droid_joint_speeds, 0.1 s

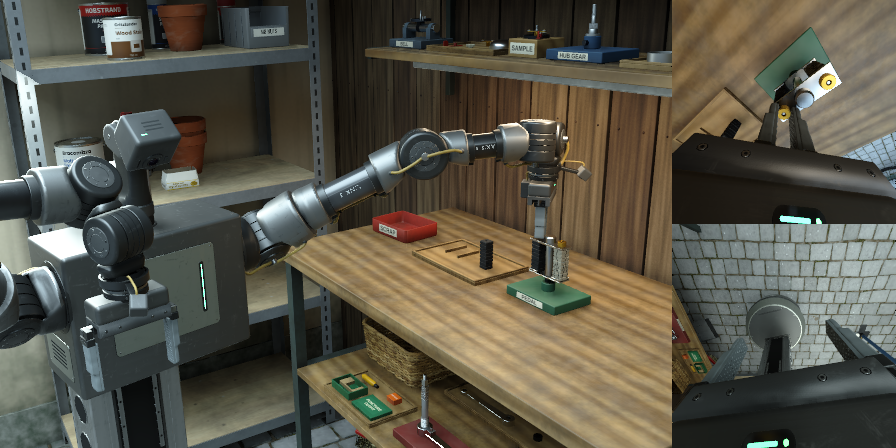R joints 138 29 -94 131 -74 44 -162, 351 -163 155, 0 0 -100, 0 -100 0, 110. L joints -46 137 -27 34 -63 83 -85, 404 778 154, 0 0 -100, 45 -89 0, 16. Torso joints 562. Base. Camera 1298 -552 679, -73 61 -30, 65 76 -4

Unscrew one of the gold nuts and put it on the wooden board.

[0.00, -0.03, 0.00, -0.02, 0.00, 0.00, 0.00, 0.00, 0.32, 0.00, 0.08, 0.42, 0.43, -0.39, -1.24, 0.71, 0.000, 0.000, 0.000, 0.00]
